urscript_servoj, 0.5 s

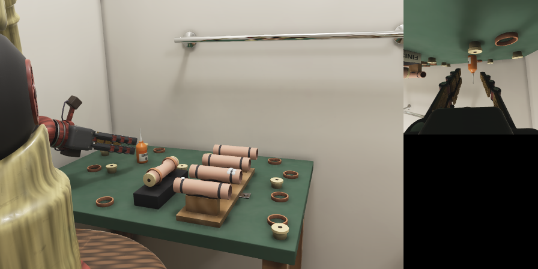R joints -22 11 65 79 -106 61 -25, 675 8 76, 70 -62 -35, 66 75 0, 51. Torso joints 149. Camera -233 -183 336, 97 -3 -26, -4 -100 -2
servoj([-0.3786, 0.1926, 1.1327, 1.3863, -1.8550, 1.0566, -0.4380])
rq_move(156)
set_torso([0.149])

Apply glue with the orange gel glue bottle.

servoj([-0.3496, 0.2778, 1.1855, 1.3030, -2.0136, 1.1334, -0.3469])
